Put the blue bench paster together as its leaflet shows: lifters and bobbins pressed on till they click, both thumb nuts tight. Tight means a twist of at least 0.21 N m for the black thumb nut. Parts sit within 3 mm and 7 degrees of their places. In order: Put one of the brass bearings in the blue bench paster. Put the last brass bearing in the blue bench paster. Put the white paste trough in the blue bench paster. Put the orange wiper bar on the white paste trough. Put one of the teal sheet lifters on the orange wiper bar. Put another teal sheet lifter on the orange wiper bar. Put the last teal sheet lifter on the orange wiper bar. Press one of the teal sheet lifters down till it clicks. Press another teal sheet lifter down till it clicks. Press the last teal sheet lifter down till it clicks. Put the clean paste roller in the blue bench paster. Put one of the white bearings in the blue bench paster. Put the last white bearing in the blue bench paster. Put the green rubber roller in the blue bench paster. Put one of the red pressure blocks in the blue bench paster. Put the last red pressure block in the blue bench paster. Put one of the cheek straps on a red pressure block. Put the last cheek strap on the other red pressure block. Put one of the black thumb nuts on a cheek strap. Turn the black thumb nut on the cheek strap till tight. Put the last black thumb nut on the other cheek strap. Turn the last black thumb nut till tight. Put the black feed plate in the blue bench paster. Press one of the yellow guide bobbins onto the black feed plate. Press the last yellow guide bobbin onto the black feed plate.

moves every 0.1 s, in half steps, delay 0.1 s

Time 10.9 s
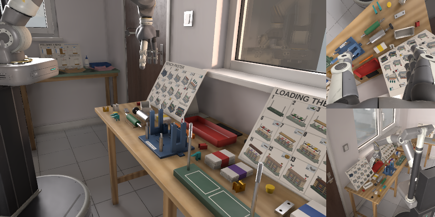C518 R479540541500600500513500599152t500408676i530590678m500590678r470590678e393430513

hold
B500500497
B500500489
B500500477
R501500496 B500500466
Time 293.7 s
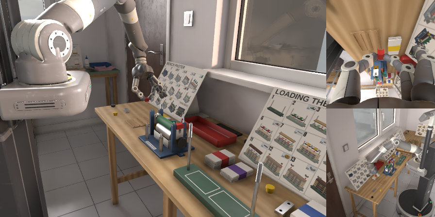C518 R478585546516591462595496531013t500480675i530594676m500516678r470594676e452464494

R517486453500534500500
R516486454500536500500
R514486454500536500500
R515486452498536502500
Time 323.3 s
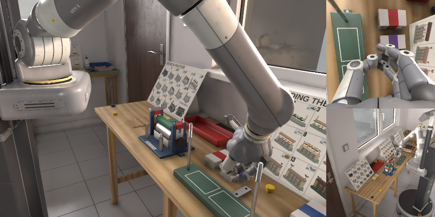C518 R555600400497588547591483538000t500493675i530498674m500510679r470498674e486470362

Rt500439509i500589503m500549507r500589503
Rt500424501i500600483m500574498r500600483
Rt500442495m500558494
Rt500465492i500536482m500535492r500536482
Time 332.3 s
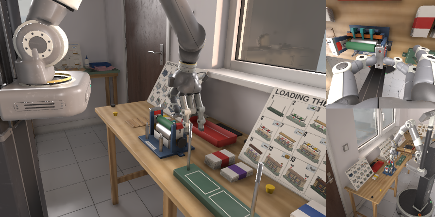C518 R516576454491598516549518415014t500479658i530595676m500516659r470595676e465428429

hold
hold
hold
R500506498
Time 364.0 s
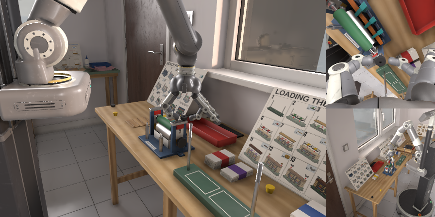C518 R520582457500600500600500505037t500469658i530624657m500530660r470621660e470431431

R500500498500398500500r500503497
R500500500500398502500r500503497
R500500500500400502500
R500500500500398500500r500503497
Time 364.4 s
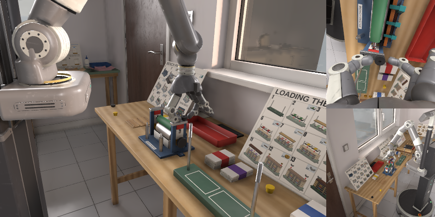C518 R520582457500600500573500569037t500469658i530624657m500530660r470620661e472432426

R500500500500398500500r500503497
R500500500500400500500r500503497
R500500500502398500500r500506494
R500500500500398500500
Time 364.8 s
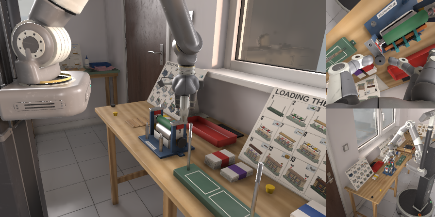C518 R520582457500600500491500600037t500469658i530625657m500530660r470617663e476434417

R500500498500400500500
R500500500500400500500
R500500500500398500500
R500500500500398500500
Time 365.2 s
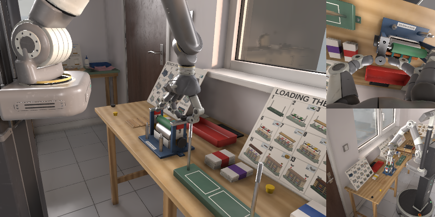C518 R520582457500600500429500571037t500469658i530625657m500530660r470619662e478436411

R500500500500406500500t500504500m500496501
R500500500500442500500t500512500m500489501
Rm500488500
Rt500500499m500499499
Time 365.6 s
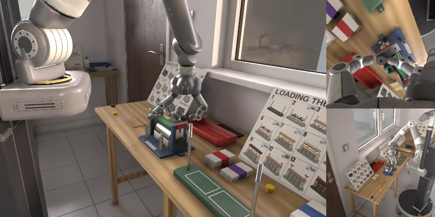C518 R520582457500600500401500513030t500472658i530625657m500526660r470619662e480438406

Rt500500498i500496503m500497497r500504497
Rt500503497i500493506m500492495r500499500
Rt500505497i500493506m500490495r500495504
R500500500500508500500i500492506r500492506
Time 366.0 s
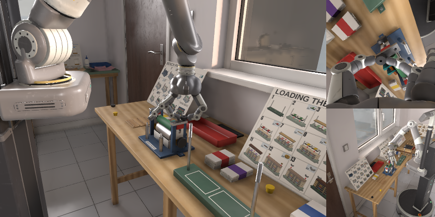C518 R520582457500600500401500513023t500476657i530621660m500522659r470620661e480438406

R500500500500544500500t500507498i500492506m500489496r500492506
R502498500500584500500i500492506m500490496r500492505
R502498500500600500500i500492505r500492505
R500500500500602500500i500492505m500490496r500492505
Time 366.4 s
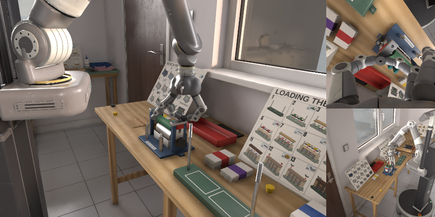C518 R520582457500600500411500545021t500477657i530612667m500521659r470611668e479437409

R500500500500602500500t500506497i500492505r500492505
R500498500500602500500i500492505r500493504e490492524
R500500502500602500500i500492504r500496502
R500500502500602500500
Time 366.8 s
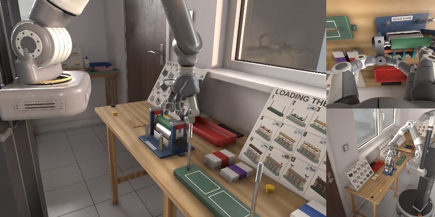C518 R520582457500600500471500596021t500477657i530603673m500521659r470601674e477435415

R500498502500602500500r500498501
R500500502500602500500i500497501r500498501
R498500502500602500500
R499498504500602500500
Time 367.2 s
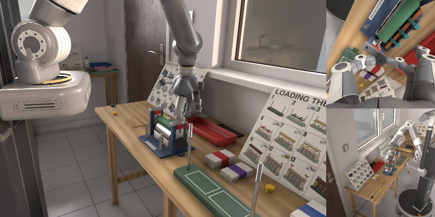C518 R520582457500600500548500587021t500476657i530597675m500520659r470599675e474433422

R499500504500602500500
R499500504500600500500
R499500504500602500500
R499500504500602500500
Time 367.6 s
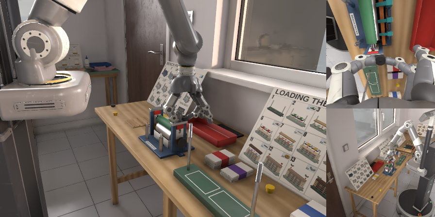C518 R520582457500600501599500516021t500476657i530595676m500520659r470598675e470431431

R499498504500602502500
R501498504500600502500
R501500504498602500500
R501500504498602500500
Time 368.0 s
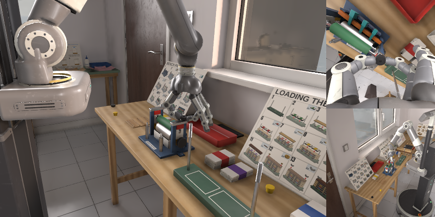C518 R520582457499600501580501441021t500476657i530595676m500520659r470598675e467431439

R502500502500602500500
R502498502500602500500
R502498502498602500500
R502500502498602500500e489506532
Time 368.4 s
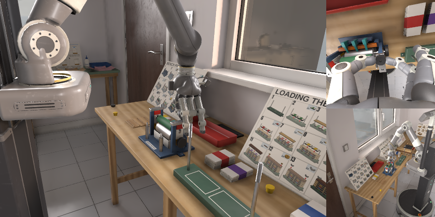C518 R520582457500600501523501403021t500477657i530595676m500521660r470598675e465432444

R502500502500602500500
R502500500500602500500
R502500500500602500500
R502498500500594500500t500504498m500492496r500499500
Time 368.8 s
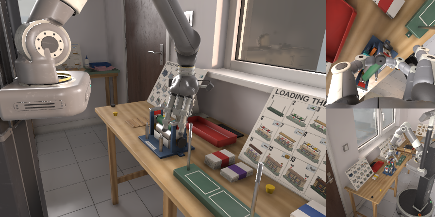C518 R520582457500600500446500416021t500477657i530595676m500521660r470598675e462433451

R502500500500558502500t500501499m500497499
R502500500500512502500t500499500m500501500r500501500
R500500500500458500500t500497500m500501500r500501500
R500500500500414500500t500496500m500502500
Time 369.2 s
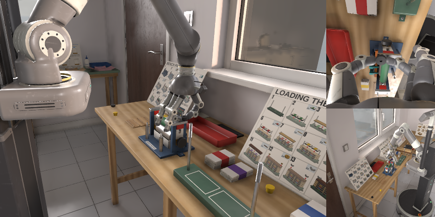C518 R520582457500600501415500447023t500477657i530595676m500523660r470597675e460434456

R500500498500398500500t500495501m500503500
R502500498500396500500t500493500i500514493m500506499r500513492
R500500500500396500500t500495500i500520489r500519488
R498500500500396500500t500497500i500522486m500503500r500520487
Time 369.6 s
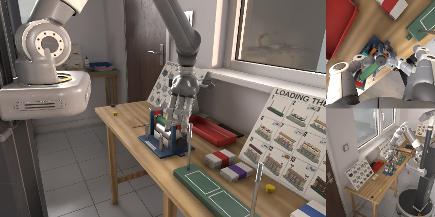C518 R520582457500600500471500404031t500472658i530597675m500526660r470600674e463433449

R498500500500398500500i500515489r500514490
R500500500502398500500i500511491r500509493
R500500500502398500500r500505495
R500498500500398500500i500504496r500503497
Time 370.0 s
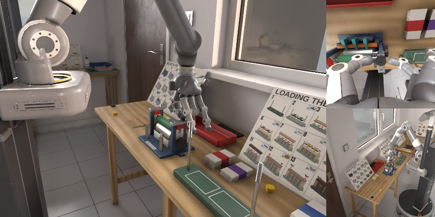C518 R520582457500600500550500413037t500469657i530620661m500529660r470621660e466432442

R500498500500400500500i500502498r500504496
R500500500500400500500r500505496
R500500498500398500500e517502461
R500500500500398500500i500501500
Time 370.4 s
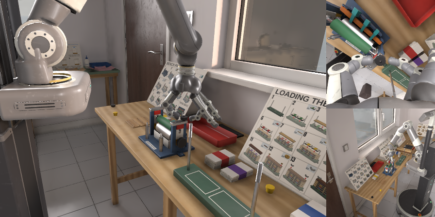C518 R520582457500600500597500475037t500469658i530624657m500529660r470622660e469431435

R500500500500400502500r500501499
R498500500500400502500
R500500500500398500500
R500500498502398500500
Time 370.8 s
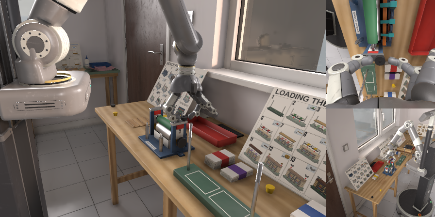C518 R520582457500600500579500561037t500469658i530625657m500529660r470625657e473432425

R500500500500398500500
R500500500500400500500
R500500500500400500500
R500500498500398500500
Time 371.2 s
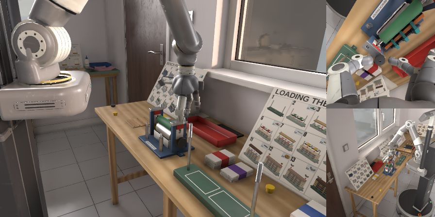C518 R520582457500600500521500598037t500469658i530625657m500529660r470625657e475433420

R500502498500398500500
R500500500500398500500
R500500502500398500500
R500500500500400500500
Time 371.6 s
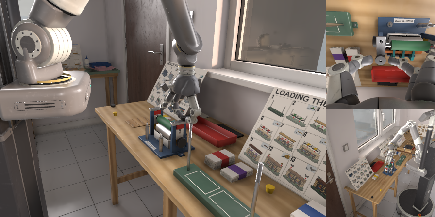C518 R520582457500600500444500583037t500469658i530625657m500529660r470625657e477435413

R500500500500400500500
R500500500500406500500t500504500m500496500
R500500500500444500500t500512500m500488500
R500500500500482500500m500488500
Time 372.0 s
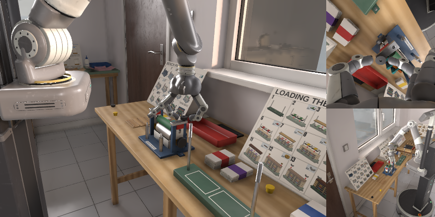C518 R520582457500600500402500520036t500469658i530625657m500529660r470625657e480438406

R500500500t500500499m500499500
Rt500499498i500498502m500497497r500497502
Rt500502497i500494505m500493495r500493506
Rt500505497i500491508m500490494r500493506
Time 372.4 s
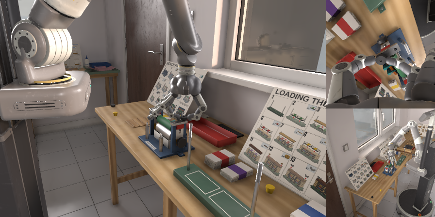C518 R520582457500600500401500512024t500475657i530624658m500523660r470623659e480438405

R500500500500508500500t500506497i500492507m500489494r500492506
R500498500500544500500t500510496i500492506m500482491r500492506
R500498500500580500500t500510495i500493505m500481490r500492506
R500498500500596500500t500513494i500494504m500479489r500492505
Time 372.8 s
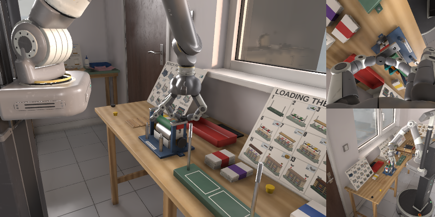C518 R520582457500600500404500527021t500477656i530615665m500521658r470614665e480438407

R500498500500600500500r500492505
R500498500500600500500t500514494i500501499r500492505
R500498500500598500500r500492505
R500498500500598500500m500479489
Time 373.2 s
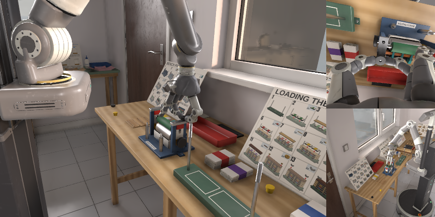C518 R520582457500600500458500591019t500477656i530604673m500520658r470604672e477435416

R500498502500598500500
R500498502500598500500
R499498504500598500500
R499498504500598500500e491496523
